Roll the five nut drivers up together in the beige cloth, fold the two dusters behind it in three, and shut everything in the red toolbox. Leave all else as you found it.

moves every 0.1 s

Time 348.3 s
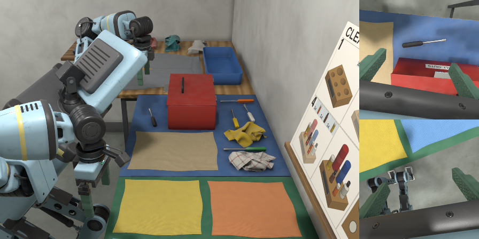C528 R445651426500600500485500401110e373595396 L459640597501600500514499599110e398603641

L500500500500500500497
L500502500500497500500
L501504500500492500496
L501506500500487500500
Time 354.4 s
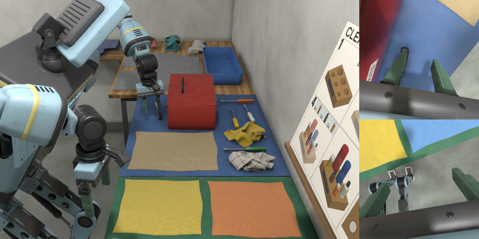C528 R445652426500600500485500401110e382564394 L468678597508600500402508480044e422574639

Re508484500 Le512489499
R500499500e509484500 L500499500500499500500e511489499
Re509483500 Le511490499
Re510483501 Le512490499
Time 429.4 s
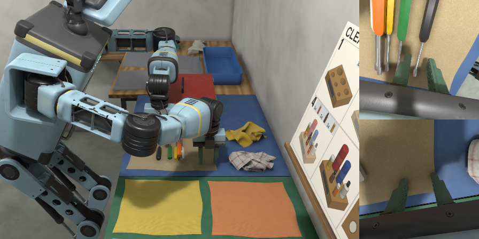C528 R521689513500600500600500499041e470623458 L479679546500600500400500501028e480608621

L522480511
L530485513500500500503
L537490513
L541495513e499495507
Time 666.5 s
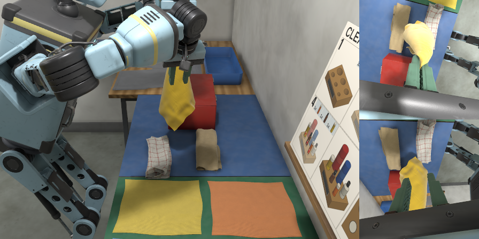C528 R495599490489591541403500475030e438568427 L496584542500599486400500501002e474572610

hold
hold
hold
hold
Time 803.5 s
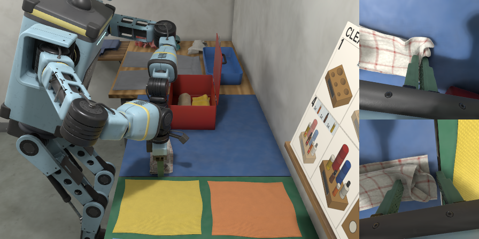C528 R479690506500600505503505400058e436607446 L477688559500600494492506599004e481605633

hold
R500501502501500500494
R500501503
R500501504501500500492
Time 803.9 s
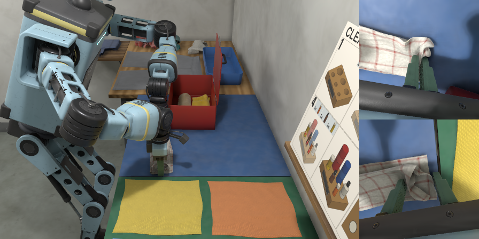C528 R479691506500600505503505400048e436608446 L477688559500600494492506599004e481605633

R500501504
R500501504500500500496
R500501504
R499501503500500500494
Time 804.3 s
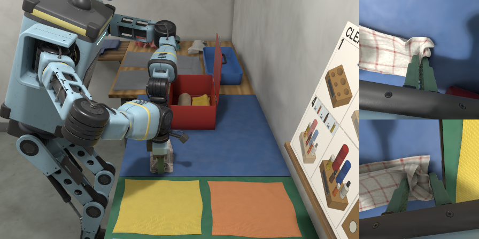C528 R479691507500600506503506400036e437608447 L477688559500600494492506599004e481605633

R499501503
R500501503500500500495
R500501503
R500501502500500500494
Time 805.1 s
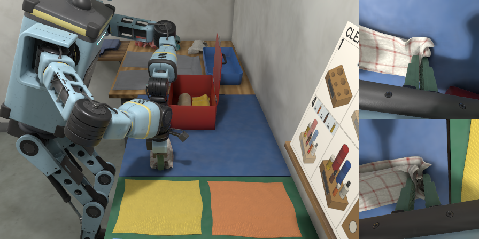C528 R479690510500600506503506400016e438608448 L477688559500600494492506599004e481605633

R499501504
R499502504500500500497
R500502503
R500502503
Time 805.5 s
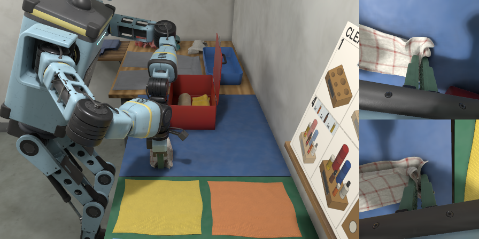C528 R479690511500600506503506400008e439609448 L477688559500600494492506599004e481605633

hold
hold
hold
hold
hold
R500502501
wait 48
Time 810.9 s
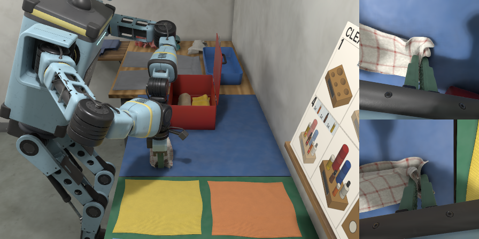C528 R479690512500600506503506400008e440609449 L477688559500600494492506599004e481605633

R500500500 L501498500
R499497500 L501496500
R500493500 L500493500
R500490500 L499491500e501491501
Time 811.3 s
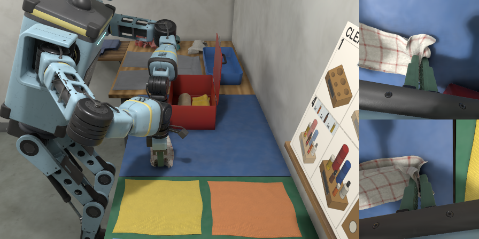C528 R479689512500600506503506400007e439608448 L478687559500600494492506599004e481604633

R500488500 L500489500
R500486499 L500488500
R500485499 L500487500
R500486500 L500488500
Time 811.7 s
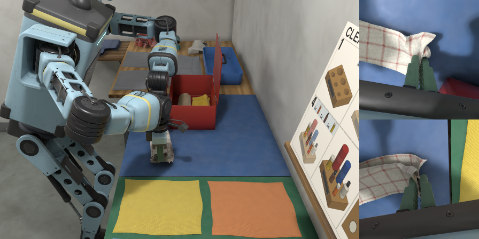C528 R479682512500600506503506400007e438606447 L477681559500600494492506599004e481600634

R500491500 L500492500
hold
R500500500
hold
hold
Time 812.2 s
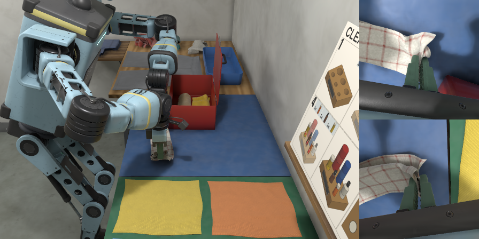C528 R479681512500600506503506400007e438605447 L477679559500600494492506599004e481598634

R500491500e502493501 L500491500
R500481500499500500500 L501480500500501500500
R500472500499501500500 L502472501
R500469500 L501469501501501500500
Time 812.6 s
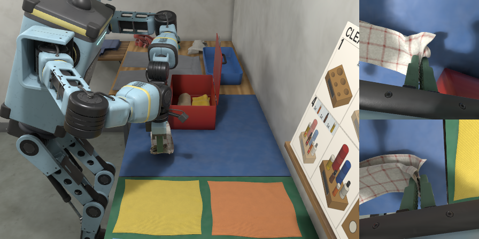C528 R479672512500600505502505400007e438602447 L478670559500600494493506600004e482594635

R501466500499501500500 L501466500
R501466500 L502465500501500500500
R502465502499500500500 L503464503501500500500
R503466505499500500500 L504465506501501500500
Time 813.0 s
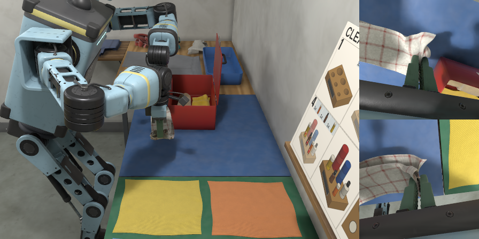C528 R479659512500600505502505400007e438597446 L478657559501600495493505600004e481586637

R507469513499501500500 L508470513501501500500
R510474520499501500500e522488514 L512475520501501500500e499482519
R514482526499501499500e527489518 L516482526501501499500
R515488529 L517487529
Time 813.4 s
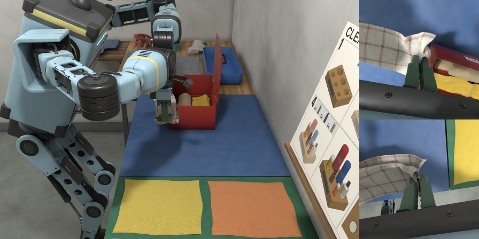C528 R484647522501600503500503400007e446592451 L484645569501600497495503600004e481579645

R516493531500501499500 L517493531501501499500
R516496532500501498500 L518496532
R516499532 L518499532501501499500
R516499532499501499500 L518499532
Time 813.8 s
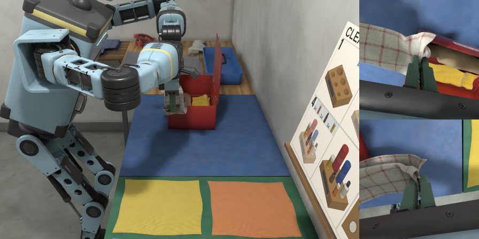C528 R491645535502600503499503400007e458591462 L491644582503600497496503600004e480578658

R516499532499501499500 L517500532500500499500
R516499533500501498500 L517500532500501498500
R515500533e519496529 L517500532501501498500e492498525
R515500532500500498500 L517500532e492498523
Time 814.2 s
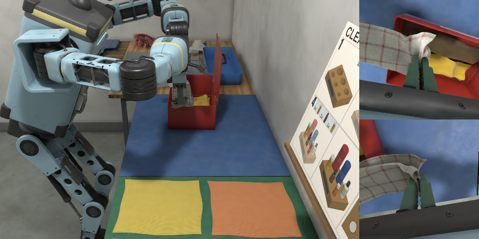C528 R497645548504600502498502400007e468591475 L498644595504600498497503600004e477578670

R515499532 L517500532501501499500e491499524
R515500532500501499500 L516500532
R515499533500501498500 L517499532501501498500
R514501533 L516501533
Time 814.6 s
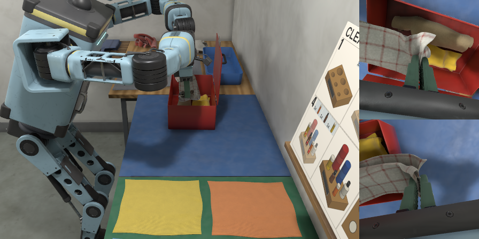C528 R505645563506600501497502400007e475590489 L506643610506600499498501600004e473579680

R514501533500500498500 L516501533
R514501533 L516501533500501499500
R514501533500501498500 L516501533501501498500
R514501533 L516501533
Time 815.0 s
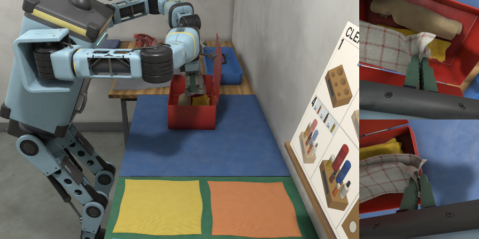C528 R511646578508600501497501400007e479590504 L513644625508600499499501600004e469581689

R514502533 L516502533501501498500e490501515
R514504532499500499500 L515505532e490500514
R513509531499500498500 L515509530
R512514528 L514515528500500499500
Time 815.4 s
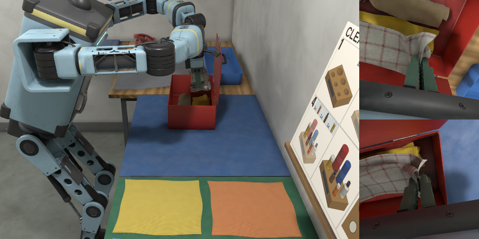C528 R517649591509600500496500400007e481591520 L519647638509600500500500600004e464582695

R510523520 L511524520
R508530511 L508531510
R506535504500500499500 L505535503
R505535501 L503535501
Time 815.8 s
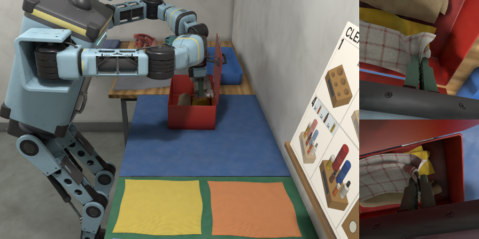C528 R520662595510599500496500400007e480598528 L523660642510600500500500600004e464588696

R502535500 L502535500
R501534500 L502534500500501499500
R501531500 L501531500
R501527500 L500527501
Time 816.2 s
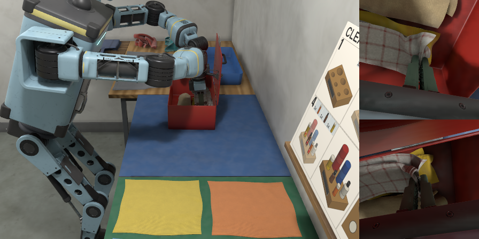C528 R521674595510599500496500400007e479606529 L523673642510599500501500600004e466595695

R501522500 L500522501e503507496
R500519500 L499519500
R500515500 L500514500
R500510500501500500500 L500511500
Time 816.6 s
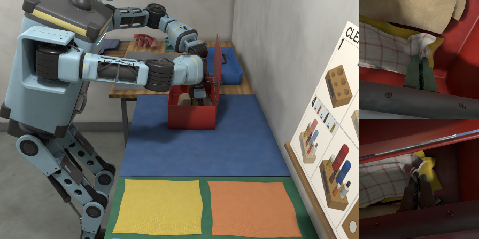C528 R521683595511599500496500400007e478610531 L523681643511599500501500600004e467598693

R500506500 L500506500
L500502500
hold
hold
R497500499 L497500501
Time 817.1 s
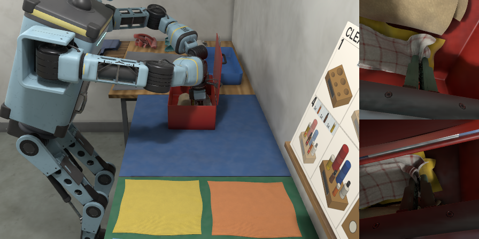C528 R521684595510599500496501400007e478611531 L523683643511599500501500600004e467599693

R496500499500500500506 L495500501500500500510
R497500498 L497500501500500500508
R499500497500500500509 L499500502500500500515
R500500496 L500500503
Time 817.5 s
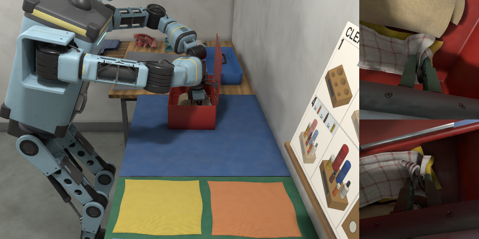C528 R520684594510599500496501400022e478611529 L522683643511599500501500600019e466599694

R500500496500500500512 L500500503500500500515
R500499497 L500499502
R500498498500500500512 L500498502500500500512
R500497500 L500497501
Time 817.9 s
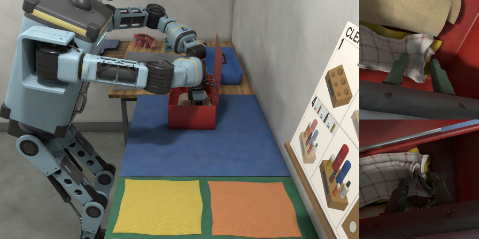C528 R520684593511599500496501400046e478611528 L522682645511599500501500600046e466599695

R500496500500500500510 L500496500500500500510
R500494500 L500494500
R500492500500500500504 L500492500500500500504
R500490500 L500489500
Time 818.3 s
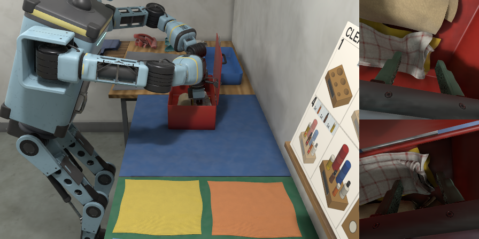C528 R520682593511599500496501400060e479609527 L522680645511599500501500600060e465598695

R500486500 L500486500
R500481500 L500482500
R500480501 L500480499
R500487501 L500487499
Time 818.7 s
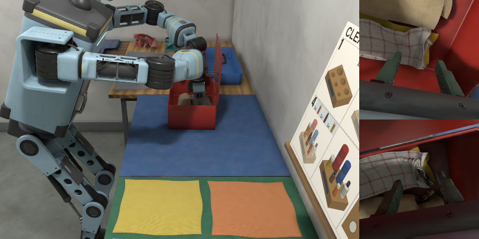C528 R520674593511599501496501400060e479606526 L522672644511599500501500600060e464595696

hold
hold
hold
R501503503499500499490 L501502497500500500490
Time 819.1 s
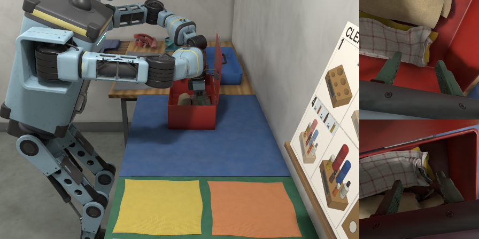C528 R520673594511599500496501400060e480605526 L522671644511599500501500600060e464594696

R502506507500500498475 L503505493500500499475
R504508510500500498500 L504508490500500497500
R506509511500500497474 L504509489500500497475
R505510512500500497500 L504511489500500497500
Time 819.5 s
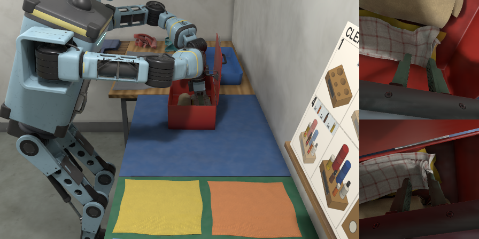C528 R521676597514599500496500400021e479607531 L524674641514599500501500600021e466596694

R505512512500500497492 L504513489500500497492
R504513509500500497500 L503514492500500497500
R502514505 L502514495
R501513502 L501513497
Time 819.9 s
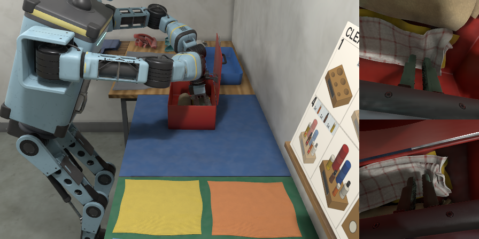C528 R523682601517599500496500400013e477610536 L525680637517599500501500600013e468599691

R501512501 L501512499
R500510500 L500510501
R500508500500500500506 L499508501500500500506e501501498
R500504498 L500504502
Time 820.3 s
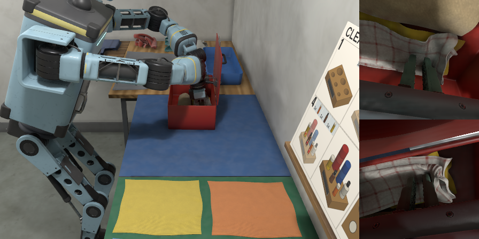C528 R523686601517599500496500400014e476612537 L525684637517599500501500600013e469601690

R500501496500500500505 L501501504500500500506
R500500494 L500501505
R500500494500500500506 L500500505500500500506
R500500494 L500500506
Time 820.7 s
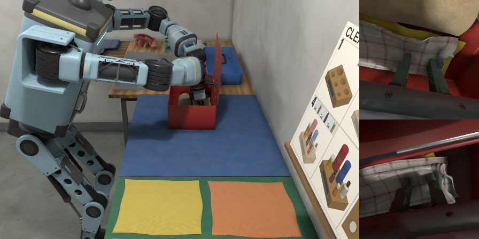C528 R523687599517599500496500400029e477612535 L525685639517599500501500600030e468601691

R500500495500500500506 L500500506500500500506
R500500495 L500500506
R501500494500500500505 L500500506500500500505
R501500494 L500500506
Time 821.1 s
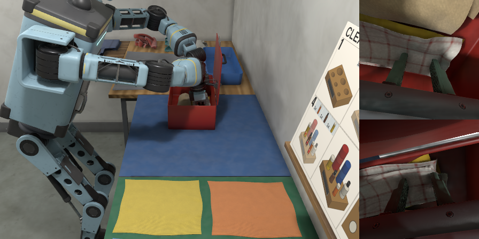C528 R523686597517598500496501400040e477612532 L525685641517599500501500600040e467600692

R500500495500500500506 L500500505500500500506
R500500495 L500500505
R500500495500500500506 L500500505500500500506
R500500495 L500500506
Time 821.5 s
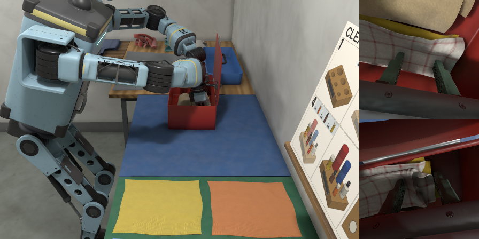C528 R523686595517598500496501400052e478612530 L525685643517599500501500600052e466600694

R500500495 L500500505
R500497496 L500497503
R500494499 L500494501
R500489501 L501489500
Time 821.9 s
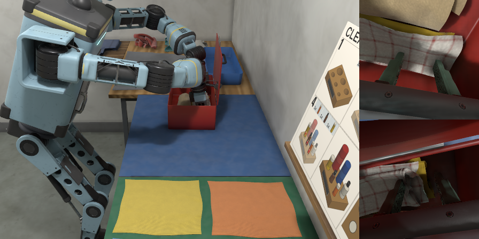C528 R523685593517598500496501400052e478611528 L525683645517599500501500600052e465600695

R500485501 L500485499
R500479502 L500478497
R499476503 L500475497
R499483502 L500484498
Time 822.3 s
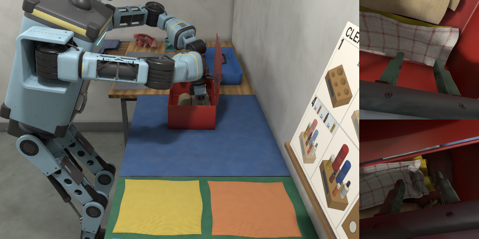C528 R523677594517598500496501400052e479606527 L525675644517599500501500600052e465596696

R500494500 L500495499
hold
hold
R498489500 L498489500
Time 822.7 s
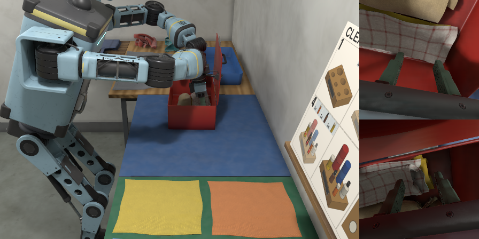C528 R523675594517599500496501400052e479605527 L525674644517599500501500600052e465595696

R495477499 L496477500
R492468497 L493468498e495483506
R490466493500500501504 L491466497500500501506e495481505
R487464487 L489464494e496481503
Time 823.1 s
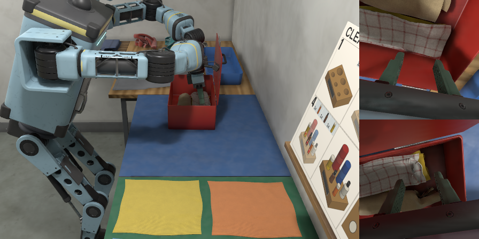C528 R520663593517599500496501400056e480599523 L522662643517599500501500600057e463589698

R484464481499499502503 L488464492500500502506
R482469475499498503500 L487467490501500503500
R483472470500498504500 L489468489500500503504
R483478465500499504500 L490471489500500503500
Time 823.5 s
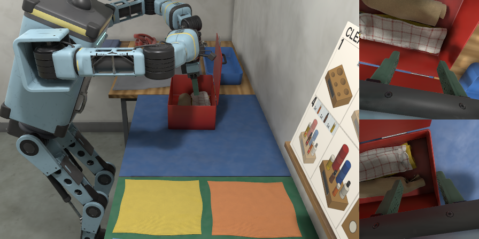C528 R513649583514599500499501400059e480591511 L517647639514599500501500600067e462583698

R483482462499500504504 L492473489500500503504
R484486460499500504500 L494475490
R485488459500500503500 L495477490500500502504
R486490458500500503500 L495478491500500502500
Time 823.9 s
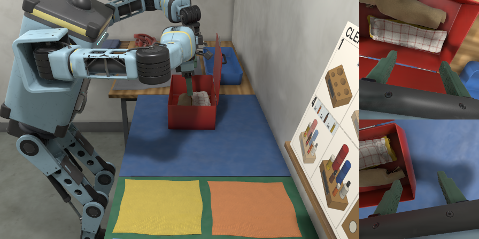C528 R507643568509600500499500400063e476588494 L514637635511599500501500600075e462578696

R486492457499500504504 L496479491500500502503
R486493457499500504500 L497479491500500502500e503486492
R486493458500500503500 L497480491500500502503
R487493460500500503500 L497481491500500502500
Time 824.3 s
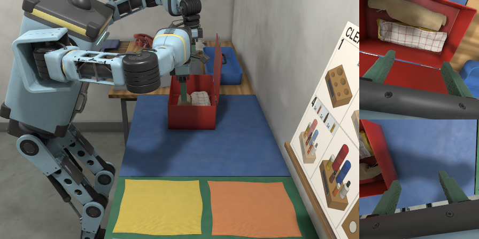C528 R500639548505600500499500400067e469587477 L512627631508600500501500600081e463573694

R488494464500500503500e481497471 L497484492
R490495469500500503500e482496475 L498485494501500501500
R492496473499500502503 L498487495500500501504
R493496477499500502500 L498489495500500501500
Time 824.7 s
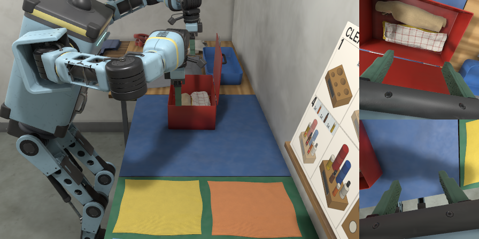C528 R495637536501600500499500400067e461586465 L511621628506600500501500600085e464570691

R494497482 L499492496
R497499490 L500495498
hold
hold
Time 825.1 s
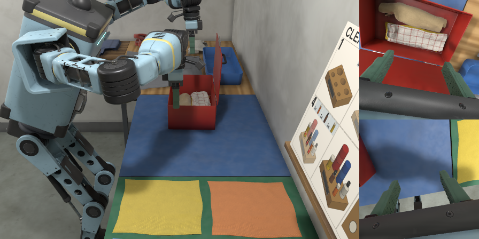C528 R493636529500600500499500400070e458586462 L511618627505600500501500600085e465569690

hold
R500500500
hold
hold
L502490497500500501503
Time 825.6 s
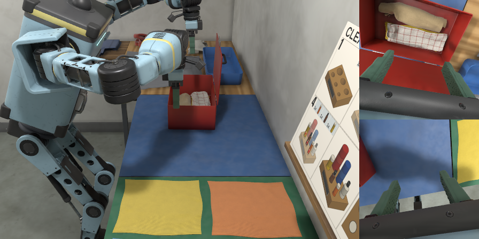C528 R493636529500600500499500400070e458586462 L511618627505600500501500600085e465569690

L505478494500500502508
L508469492500500502500
L510466491500500502505e505484481
L518466490500500503500e507484475
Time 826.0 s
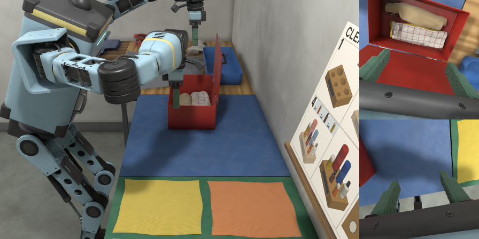C528 R493636529500600500499500400070e458586462 L514606624502600500501500600098e466564684

L526472490500500503500e511489469
L533483492500501502500e514495466
L536495494e515500466
L534501495501500501500
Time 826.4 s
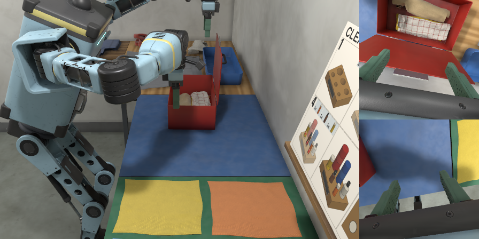C528 R493636529500600500499500400070e458586462 L527598620498600500502500600098e472561670

L529502496
L524503497500501500500
L520502498500501500500
L512502499
